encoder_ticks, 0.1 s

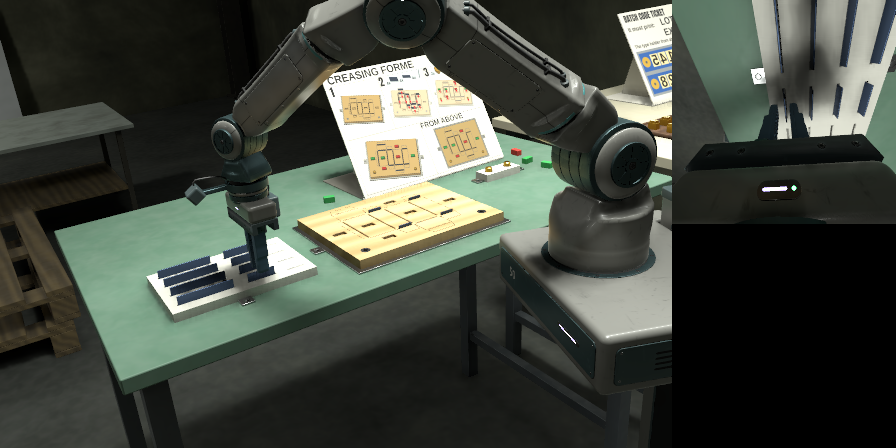R joints -9 45 -39 95 34 52 -63, 582 -160 46, 0 0 -100, 35 -94 0, 16. Torso joints 519. Base. Camera 555 857 517, -10 -92 -38, -98 15 -10
1940,2557,1606,3130,2435,2645,1328,16,519,0,0,2048

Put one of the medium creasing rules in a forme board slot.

1945,2562,1613,3134,2441,2633,1322,16,519,0,0,2048
